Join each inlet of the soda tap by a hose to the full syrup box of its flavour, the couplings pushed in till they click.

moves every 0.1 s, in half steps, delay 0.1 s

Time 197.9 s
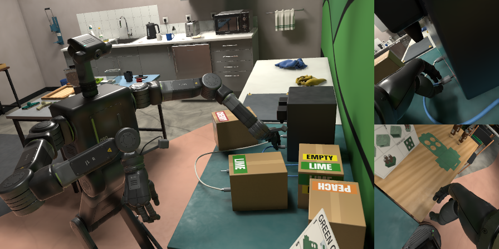C525 R457655436521594527492530405032t515523624i524571625m507570625r490540566l479539559e375620423 L583705595529594515467525409012t515470625i523441626m507446627r490460566l479461560e510624608

Lt501485496i499509498m499508496r500500497l501500497
Lt501481494i499510497m498510494
Li498509497r500500497l501499497
L502498496t501482494r500500497l501500497
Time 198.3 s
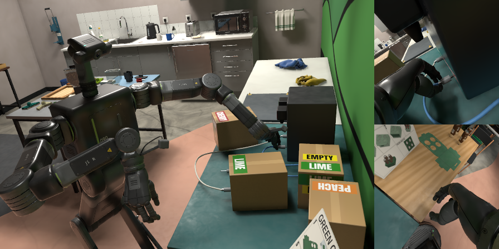C525 R457655436521594528492530405032t515523624i524571625m507570625r490540566l479539559e375620423 L583705595529594515467525409009t515468624i524444626m506446626r490460563l479461557e510624608

L508496494l501500498
L512496492r500500497l500500498
L516494491l500500498
L516494491
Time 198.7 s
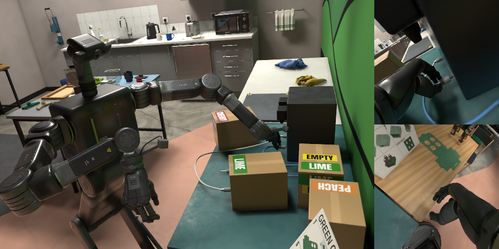C525 R456655436521594527492530405032t515523624i524571625m507570625r490540566l479539559e375620423 L584705594529594516468525409008t514468624i523444625m505446626r490460560l479461554e510624606

L514496493r500499497l500499498
L516496491
L514496493
L514496493
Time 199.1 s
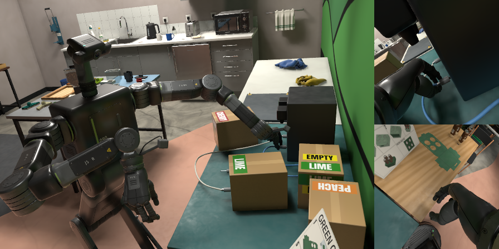C525 R457655436521594527492530405032t515523624i524571625m507570625r490540566l479539559e375620423 L585705594529595516468525409008t512468624i523444626m505446626r490459557l479460552e511625605

L514496493r500499499l500499499
L513496491
L513496491
Lr499499499
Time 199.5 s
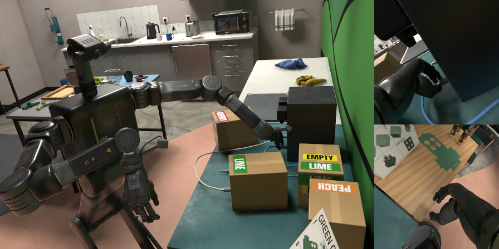C525 R456655436521594527492530405032t515523624i524571625m507570625r490540566l479539559e375620423 L587705593529595516468525409008t512468624i523444626m505446626r490458556l478459551e511625603

hold
hold
L510498493
L502500499500500500500
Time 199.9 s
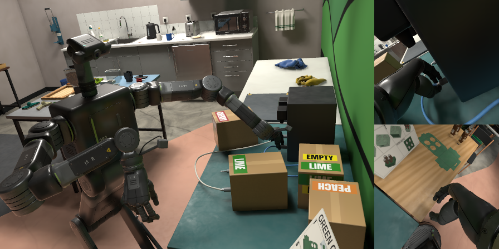C525 R456655436521594527492530405032t515523624i524571625m507570625r490540566l479539559e375620423 L587705593529595516468525409008t511468624i523444626m505446626r490458556l478459551e511625603

L502498499
L505498497499500498500
L501496497
L496496498
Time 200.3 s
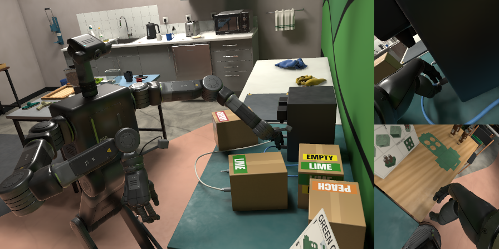C525 R457655435521594527492530405032t515523624i524571625m507570625r490540566l479539559e375620423 L587705593528595516468525409008t511468624i523444626m505446626r490458556l478459551e511625603

hold
hold
hold
L494496499
L490496500
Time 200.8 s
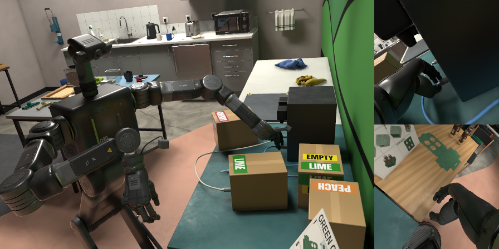C525 R457655435521594527492530405032t515523624i524571625m507570625r490540566l479539559e375620423 L586705593529594516468525409008t511468624i523444626m505446626r490458556l478459551e511625604

hold
hold
hold
hold
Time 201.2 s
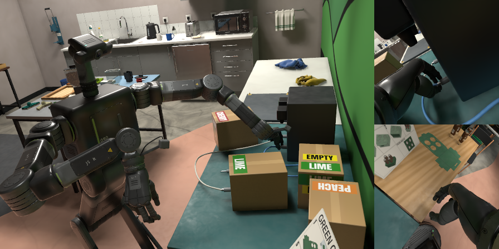C525 R457655435521594527492530405032t515523624i524571625m507570625r490540566l479539559e375620423 L586705593529594515468525409008t512468624i523444626m505446626r490458556l478459551e511625605

L496496501
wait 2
L496496501
Lt504483495m500509496r500499500
Lt504490497i500502498m501502497r500500503l501501503
Lt503500499i500493499m501492499r500501504
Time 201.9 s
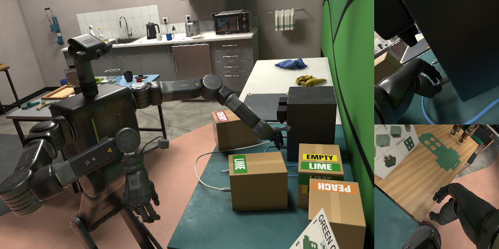C525 R457655435521594527492530405032t515523624i524571625m507570625r490540566l479539559e375620423 L586704593529594515468525409008t512468624i523444626m506446626r490457556l478459551e511625605

Lt503505501i500490500m500487500r500502508l501502507
Lt502507501i500490500m500488500r500501504l500501504
Li500494500m500493500
Lt500502500i500498500m500498500r500500502l500500502
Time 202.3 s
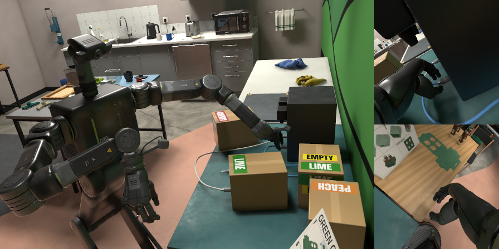C525 R457655435521594528492530405032t515523624i524571625m507570625r490540566l479539559e375620423 L586704593529594515468525409025t515473625i524433625m506433625r490459563l479461557e511625605

hold
L492490498499500498500
L475472495496498498500r500500502l501500501
L457456491491496497500
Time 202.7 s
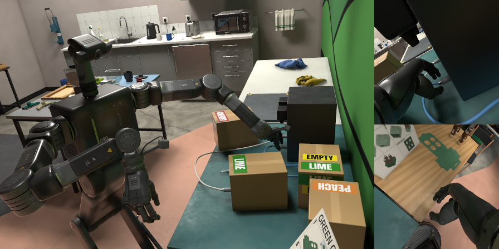C525 R457655435521594528492530405032t515523624i524571625m507570625r490540566l479539559e375620423 L585703593529594515468524408027t515474624i524432625m506432625r490459565l478461559e511624606

L439446479481490494500r500501501
R496498501 L428444470474484491500t500495500i500504500m500505500
L422444464469482490500i500505500
L422446461467482491500t500495500i500505500m500505500
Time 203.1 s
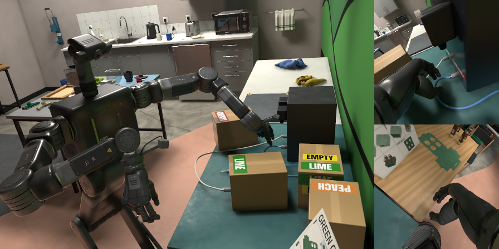C525 R457655436521594528492530405032t515523624i524571625m507570625r490540566l479539559e375620423 L572693588534594503476512404022t515472624i524434625m506434625r490460566l479461559e508618617

L422448461467480491500t500496500i500505500m500505500
L420450465468478493500t500496500i500505500m500505500
L418452479468478496500t500496500i500505500m500505500
L412456503467478498500t500495500i500505500m500505500
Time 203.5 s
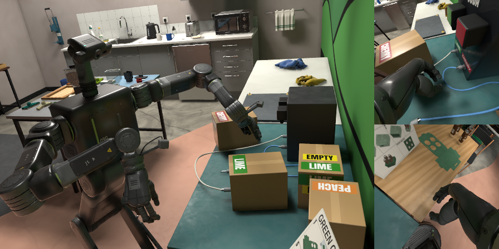C525 R457655435521594528492530405032t515523624i524571625m507570625r490540566l479539559e375620423 L556682580540591487491490401011t515466624i524441625m506441625r490460566l479461559e503616627

L411462533468476503500t500495500i500505500m500505500
L411468554471476508500t500495500i500505500m500505500
L412474570474478511500t500495500i500505500m500505500
L416476575476478511500t500497499i500502499m500501499
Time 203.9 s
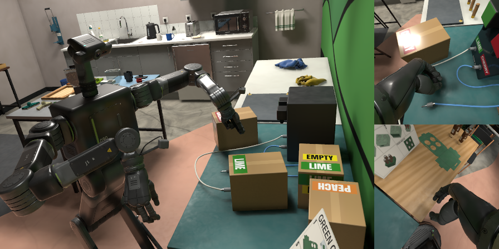C525 R457655436521594528492530405032t515523624i524571625m507570625r490540566l479539559e375620423 L538675588541587474507468405000t515461625i524446626m506447626r490460566l479461559e492618643

L417476577477478513500t501485494i498508497m499508496r500500498l500500499e395538577
L417478577477478513500t503470485i496515493m499515491r500500497l500500497
L416480575479478515500t506459474i494522489m498521487e384530558
L417480577481476515500r500500497l501500497e382498550
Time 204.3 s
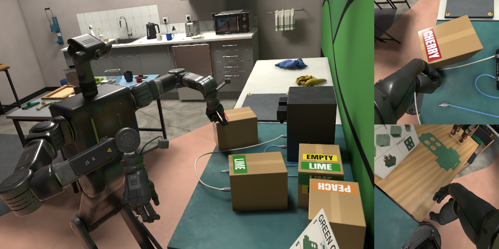C525 R457655436521594528492530405032t515523624i524571625m507570625r490540566l479539559e375620423 L521670604539586466525454415000t515454623i524450625m505452623r490460564l479461558e470625660

L420484577483476514500t506465477r500500497l501499498e376478542
L426496583490480510500m499514490l501499498e372462533
L440516585501484504500r500500497l500500498e378450521
L456538584512490499500t505469480i494520490m499513492l500500498e402464509
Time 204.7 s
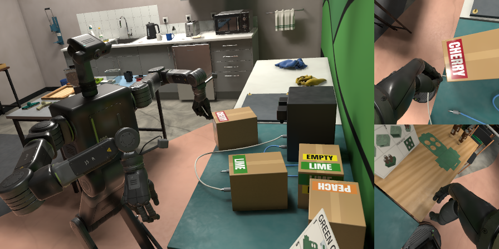C525 R457655436521594527492530405032t515523624i524571625m507570625r490540566l479539559e375620423 L505668621538585463542449425000t516451622i524449625m505455622r490460561l479460555e444622669

L472554583522496492500r500499497l500500498e425484501
L483564577526498489500l500499498e444486500
L488568571528500491500t504472483i494519491m499511493e463494499
L494560562524500493500t504473484i495518491r500499499l500499499
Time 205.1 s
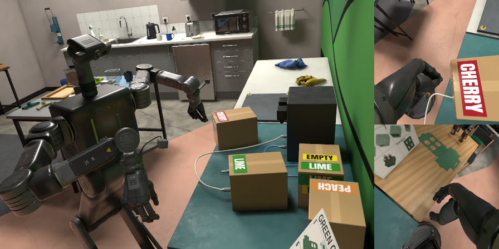C525 R456655436521594527492530405032t515523624i524571625m507570625r490540566l479539559e375620423 L500681639543587477542458419000t516451622i524449626m505455622r490459558l479460552e427616670

L503556547520500494500t504474485i495517492m499510494r500498499l500499500
L512548528514500495500t503475486i495516492m499509494
L520536511508500497500r500499500
L522522500t504473485i496520491m499510494
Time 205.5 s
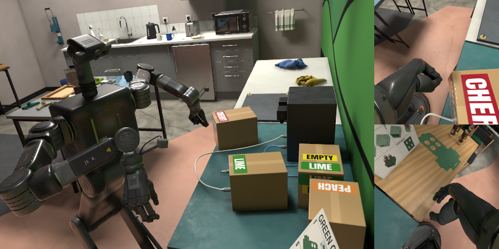C525 R456655436521594527492530405032t515523624i524571625m507570625r490540566l479539559e375620423 L501692649547587488540467414000t516451622i522447626m506455622r490458557l478458552e426616670

Lt504470481i497523489m499512492
L504502495t504471482i496522489m499511492
Lt503475486i495518492m499509494
Lt504473483i494518491m499511493
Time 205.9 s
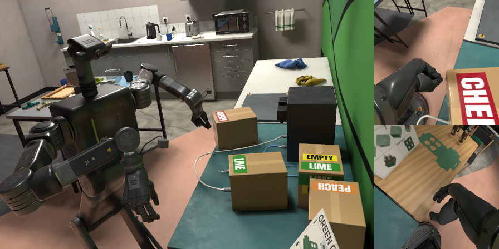C525 R457655436521594527492530405032t515523624i524571625m507570625r490540566l479539559e375620423 L504695649547587488540467414000t516451622i524450625m505455622r490458557l478458552e430617670

Lt504473484i494517492
Lt503476487i494515493m499509495
L502498496t503476486m499509494
Lt503477487
Lm499509495r500500501
